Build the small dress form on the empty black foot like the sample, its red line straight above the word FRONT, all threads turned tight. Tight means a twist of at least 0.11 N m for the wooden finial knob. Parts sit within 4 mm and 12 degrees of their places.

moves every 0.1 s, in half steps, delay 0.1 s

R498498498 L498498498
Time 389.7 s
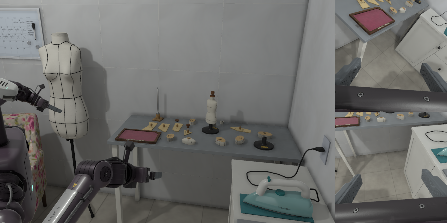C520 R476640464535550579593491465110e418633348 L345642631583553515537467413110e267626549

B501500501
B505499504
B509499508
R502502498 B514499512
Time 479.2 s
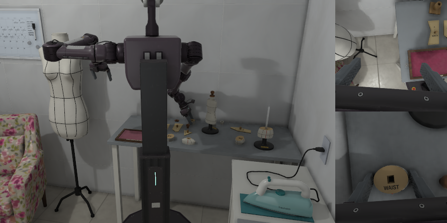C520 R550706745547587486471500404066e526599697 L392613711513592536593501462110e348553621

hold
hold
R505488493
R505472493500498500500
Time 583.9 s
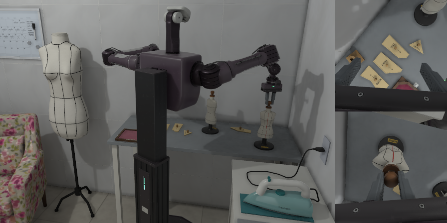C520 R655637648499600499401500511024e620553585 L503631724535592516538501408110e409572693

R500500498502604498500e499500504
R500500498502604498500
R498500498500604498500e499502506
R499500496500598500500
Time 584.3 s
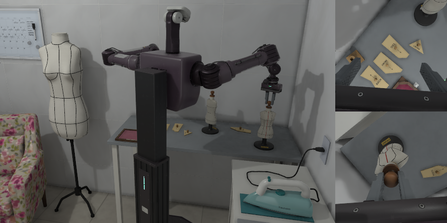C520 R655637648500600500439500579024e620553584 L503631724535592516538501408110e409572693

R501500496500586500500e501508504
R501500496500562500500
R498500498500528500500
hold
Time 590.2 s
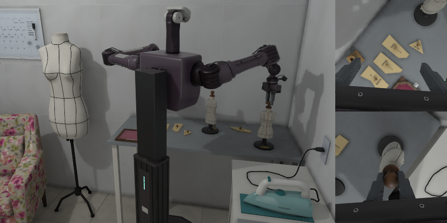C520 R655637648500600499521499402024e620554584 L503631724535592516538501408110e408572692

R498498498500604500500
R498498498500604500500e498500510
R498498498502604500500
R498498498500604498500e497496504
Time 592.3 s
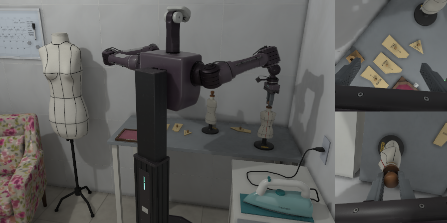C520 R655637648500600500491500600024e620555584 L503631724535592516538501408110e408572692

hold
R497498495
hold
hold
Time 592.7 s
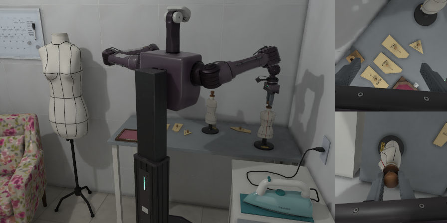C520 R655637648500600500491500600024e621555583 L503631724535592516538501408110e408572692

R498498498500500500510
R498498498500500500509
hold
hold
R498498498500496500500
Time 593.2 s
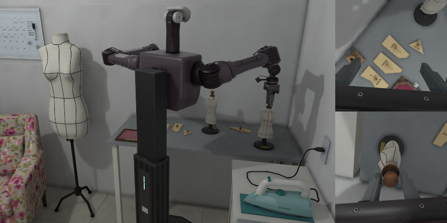C520 R655637648500600500491500600034e620555584 L503631724535592516538501408110e408572692

R499500496500468500500
R499500496500436500500
R498498498500412500500e492484509
R498498498500400500500
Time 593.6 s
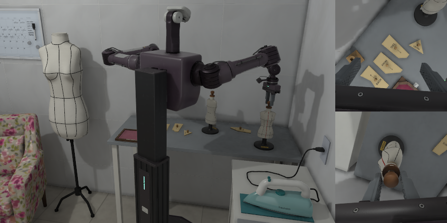C520 R655637648500600500459500591033e620553584 L503631724535592516538501408110e408572692

R498498498500398500500
R498500498500398500500e490482510
R498498498500396500500
R498498498500396500500
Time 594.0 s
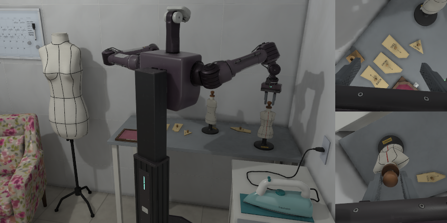C520 R655637648500600500406500535033e618549585 L503631724535592516538501408110e408572693

R499500496500396500500e497496507
R499498496500396500500e499502506
R499498496500396500500
R500500498500396500500e499504506
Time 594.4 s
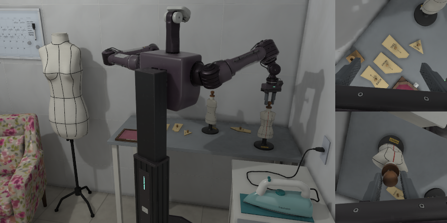C520 R655637648500600500410500457033e617547585 L503631724535592516538501408110e408572693

R498500498500396500500
R498500498500396500500e500504508
R498498498500396500500e501506506
R499498496500398500500
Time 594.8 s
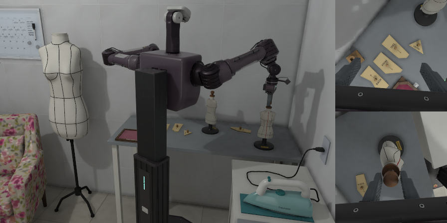C520 R655637648500600500468500405033e618548585 L503631724535592516538501408110e408572693

R501498496500396500500e499504506
R498498498500396500500
R498500498500396500500e501506506
R500498498500396500500
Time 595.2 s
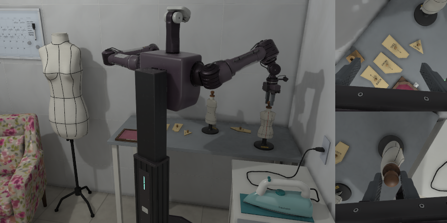C520 R655637648500600499546499411033e617548586 L503631724535592516538501408110e408572693

R501500496500396500500e499502506
R498498498500396500500e500504502
R498500498500398500500
R498500498500398500500e501504506
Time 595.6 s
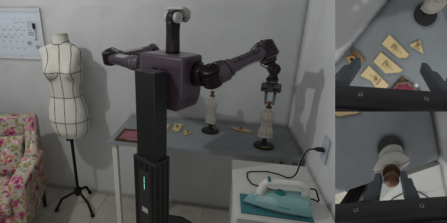C520 R655637648501600499596499471033e617547586 L503631724535592516538501408110e408572693

R498498498500406500500
R499498496500422500500e501508504
R498498498500456500500
R499500496500486502500
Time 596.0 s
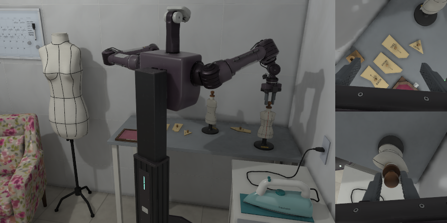C520 R655637648501600500594499534033e618548585 L503631724535592516538501408110e408572693

hold
R499500496500500500485
hold
hold
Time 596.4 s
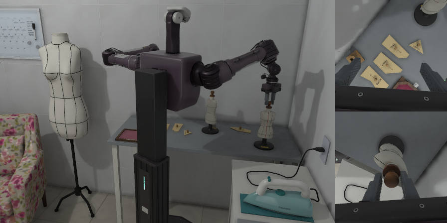C520 R655637648500600499593500537032e618548585 L503631724535592516538501408110e408572693

R498498498
R498498498500506500500
R498498498500534500500
R498498498500566500493
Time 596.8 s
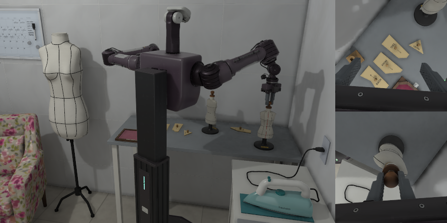C520 R655637648500600499595500531024e618549585 L503631724535592516538501408110e408572693

R498498498502586498504
R499498496502598498500
R499498496500602500500
R500498498500604500500
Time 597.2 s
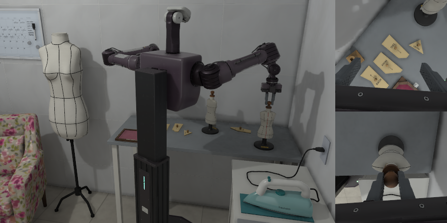C520 R655637648500600500594500465024e620553584 L503631724535592516538501408110e408572692

R498498498500604500500e500504510
R498498498500604500500e498498512
R498498498500604498500e498498512
R496498497500604500500
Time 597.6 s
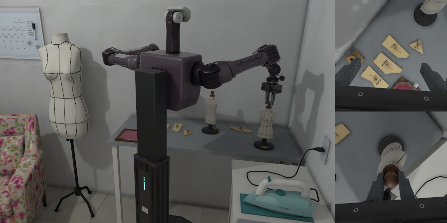C520 R655637648500600500540500408024e620553584 L503631724535592516538501408110e408572692

R497498495500604500500e499500508
R499498496500604500500
R498498498500604500500e496496509
R498498498500604500500
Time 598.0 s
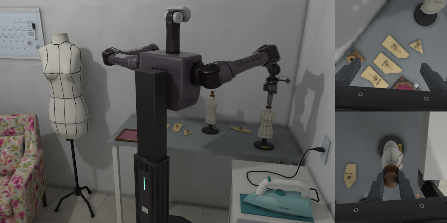C520 R655637648500600500462500408024e620553584 L503631724535592516538501408110e408572692

R496498497500604500500e498500510
R498498498500604500500
R498498498500604500500e498502510
R499498496502604500500
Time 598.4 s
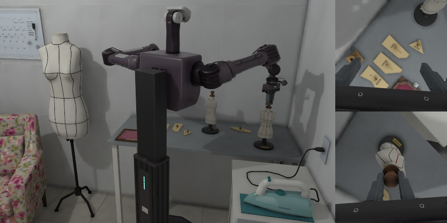C520 R655637648500600500407500463024e620553584 L503631724535592516538501408110e408572692

R498498498502604500500e499500506
R498498498500604500500
R496498497500604500500e498498510
R498498498502604500500
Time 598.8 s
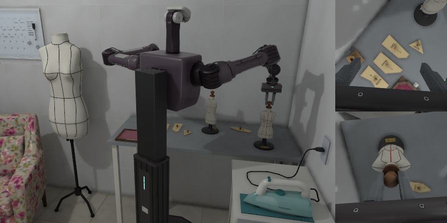C520 R655637648500600500409501541024e620553584 L503631724535592516538501408110e408572692

R498498498502604500500e499498508
R499498496502602500500
R498498498500592500500
R498498498500578502500e500512510
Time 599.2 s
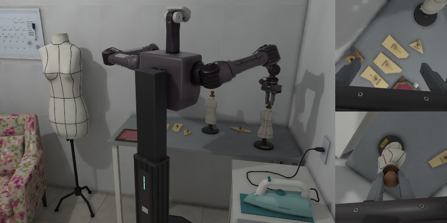C520 R655638648501600500463500593024e620555584 L503631724535592516538501408110e408572692

R498498498502546500500
hold
hold
hold
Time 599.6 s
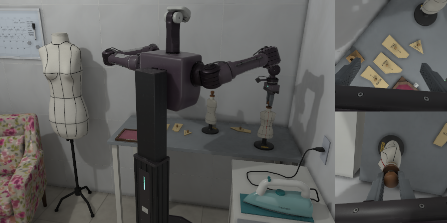C520 R655638648500600500491500600024e621555583 L503631724535592516538501408110e408572692

R498498498500500500510
R498498498500500500509
hold
hold
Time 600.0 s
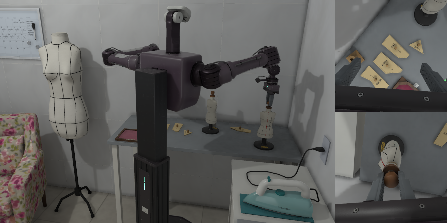C520 R655638648500600500491500600024e621555584 L503631724535592516538501408110e408572693

hold
hold
R498500498500482500500
R498500498500450500500
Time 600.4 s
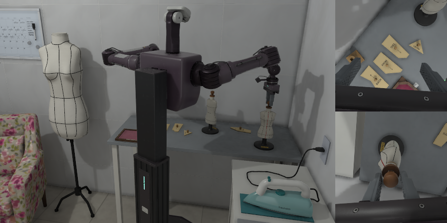C520 R655637648500600500485500599033e620555584 L503631724535592516538501408110e408572693

R498498498500422500500e494488509
R498498498500404500500
R498498498500396500500
R499500496500394500500e492482513
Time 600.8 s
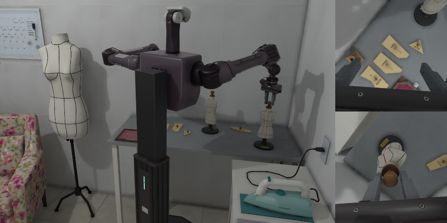C520 R655637648500600500426500567033e619552584 L503631724535592516538501408110e408572693

R499498496500394500500
R498498498500394500500
R498500498498394500500
R498500498498394500500
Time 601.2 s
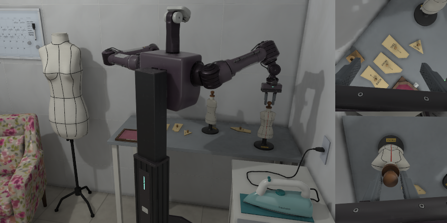C520 R655638648500600499400500491033e618548585 L503631724535592516538501408110e408572693

R498498498500394500500e499502506
R499498496500394500500
R501500494500394500500e501506504
R500498498500394500500
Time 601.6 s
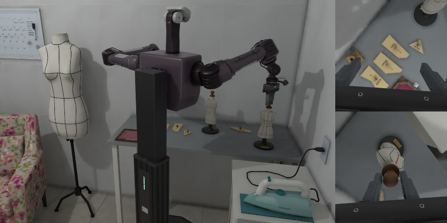C520 R655637648500600499438500421033e617548585 L503631724535592516538501408110e408572693

R498500498500394500500e499502506
R498498498500394500500e501506504
R499500496500394500500
R498498498500394500500e499502506
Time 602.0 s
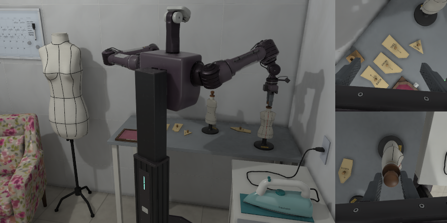C520 R655638648500600500515500401033e617547585 L503631724535592516538501408110e408572693

R498498498500394500500e501508504
R499500496500394500500e501506504
R498498498500394500500e501504506
R498498498500394500500e501506506
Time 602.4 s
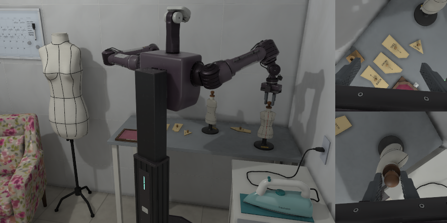C520 R655637648501600500582499443033e618548585 L503631724535592516538501408110e408572693

R499500496500394500500
R501498496500394500500e499502506
R498498498500394500500e501506506
R498500498500394500500e500504508
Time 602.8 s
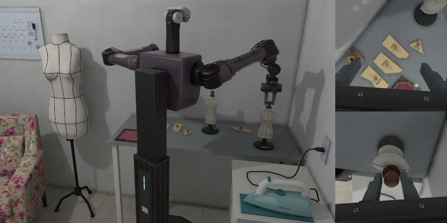C520 R655637648501600500598499521033e618548585 L503631724535592516538501408110e408572693

R498500498500398500500
R498500498500410500500e499502508
R499498496500436500500
R499498496500472500500
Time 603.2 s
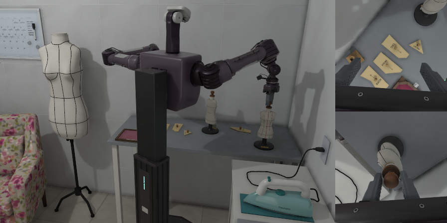C520 R655638648500600500565500576033e618548585 L503631724535592516538501408110e408572693

hold
hold
R498500498500500500485
hold
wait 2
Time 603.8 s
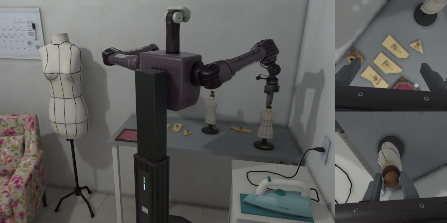C520 R655638648500600500562500578033e617547585 L503631724535592516538501408110e408572693

hold
hold
hold
R501498496500500500493
R501498496500518500500
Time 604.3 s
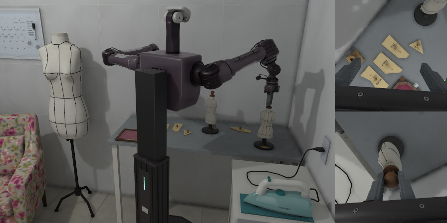C520 R655638648500600500562500578024e617547585 L503631724535592516538501408110e408572693

R498498498500550500504
R498498498500578500500
R499498496500594500500
R499498496500600500500
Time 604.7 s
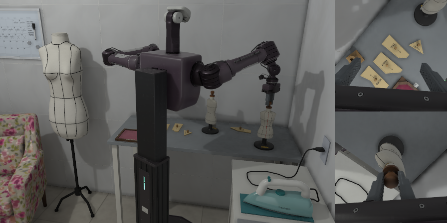C520 R655638648500600500594500535024e619551584 L503631724535592516538501408110e408572692

R498498498500602498500
R498498498500604498500
R499498496502604500500e501504506
R499498496502604500500
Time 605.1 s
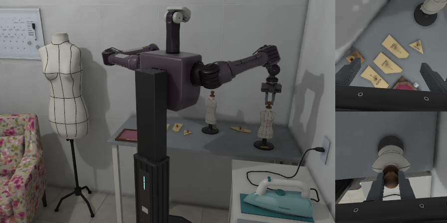C520 R655638648500600500591500458024e620553584 L503631724535592516538501408110e408572692

R498498498500604500500e496498509
R498498498500604500500
R498498498500604498500e499500508
R498498498500604500500
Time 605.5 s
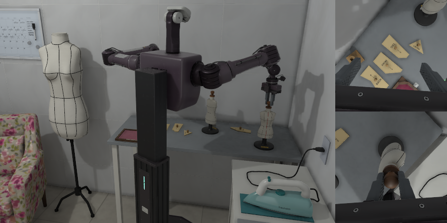C520 R655638648501600499542499409024e620554584 L503631724535592516538501408110e408572692

R498498498502604500500e498500510
R499498496502604500500
R496498497500602500500e497498507
R498498498500604500500
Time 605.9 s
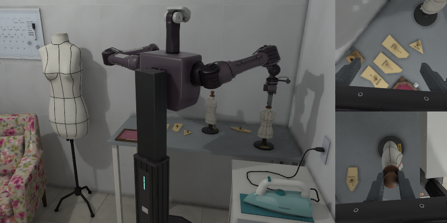C520 R655638648500600499455500410024e620553584 L503631724535592516538501408110e408572692

R498498498500604498500e499500508
R498498498502604500500
R498498498502604500500e499500506
R498498498502604500500
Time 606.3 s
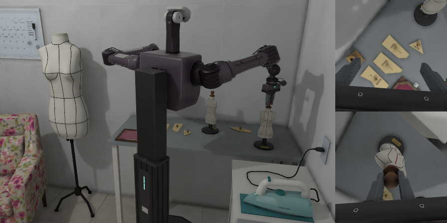C520 R655638648500600500405500470024e620554584 L503631724535592516538501408110e408572692

R498498498500604498500e497498507
R498498498500604500500
R498498498500604500500e497498506
R499498496500598500500
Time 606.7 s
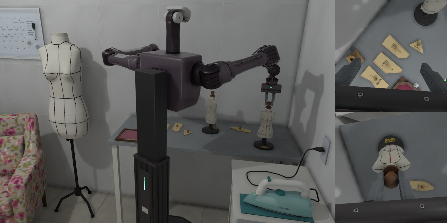C520 R655638648500600500412500547024e620554584 L503631724535592516538501408110e408572692

R498498498500586500500e499504506
R498498498502562500500
R498498498500530500500
hold
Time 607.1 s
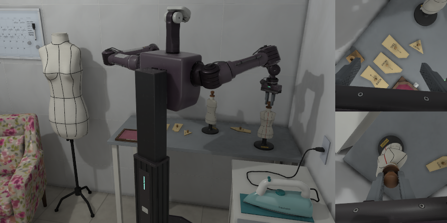C520 R655638648500600500441500581024e620554584 L503631724535592516538501408110e408572693

hold
R498498498500502498521
hold
hold
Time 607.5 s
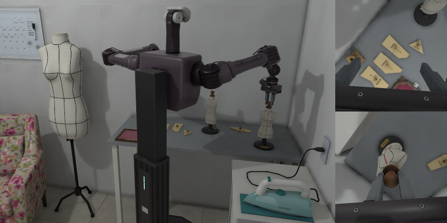C520 R655638648501600500442501581024e620554584 L503631724535592516538501408110e408572693

hold
hold
hold
R499498496
R499484496e494488509
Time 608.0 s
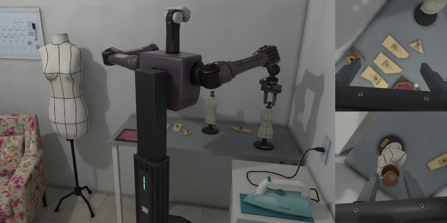C520 R655638648501600500442501582045e620554584 L503631724535592516538501408110e408572693

R498468498502500500500e491474506
R496450497505500497500e489464496
R494442489505500493500
R483446472511500486500
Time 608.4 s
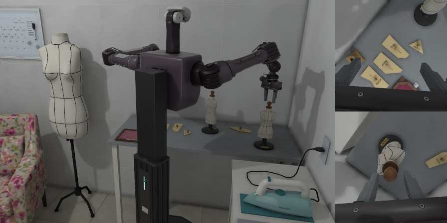C520 R655630648502600502442500582045e618547580 L503631724535592516538501408110e408572692

R467460457514500480500
R452478442516500479500
R439494434516500479500e497524384
R434506437513500484500e492528403
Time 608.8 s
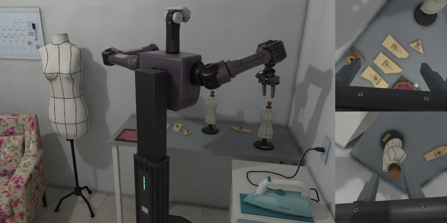C520 R647622638518598512443500582045e618549554 L503631724535592516538501408110e408572692

R437512447508498489500e491530427
R450512460503498494500e492524454
R468508474500500498500e495514473
R484504487
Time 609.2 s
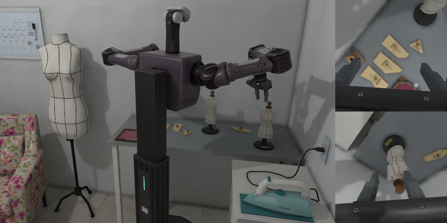C520 R635624628525595518442500582045e616554542 L503631724535592516538501408110e409572693

R495500495500500500500
hold
hold
hold
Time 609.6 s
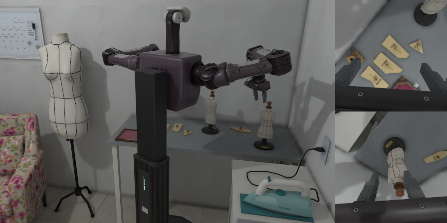C520 R634625627525595518442500582045e616555541 L503631724535592516538501408110e409572693

hold
R498500498
hold
hold
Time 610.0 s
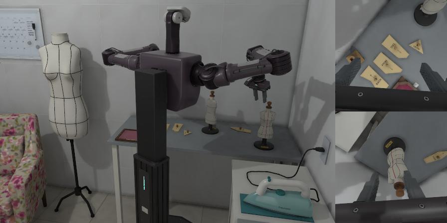C520 R634625627525595518442500582045e616555541 L503631724535592516538501408110e409572693

hold
hold
hold
hold
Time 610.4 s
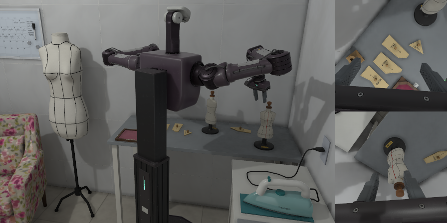C520 R634625627525595518442500582045e616555541 L503631724535592516538501408110e409572693

done
